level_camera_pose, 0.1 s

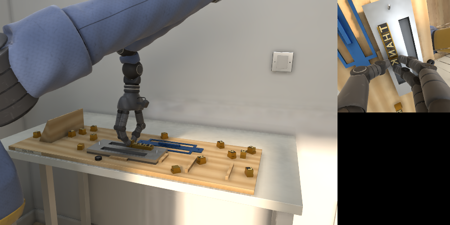R -146 388 1069, -5 99 -15, -68 -14 -72, 10, tips 0 -18 177, 15 19 179, -15 8 177. Base. Camera 447, 0 26 97, 100 -1 0
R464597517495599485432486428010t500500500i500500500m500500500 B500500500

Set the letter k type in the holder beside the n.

R464597517498600491432491427000t500504499i500494498m500501500
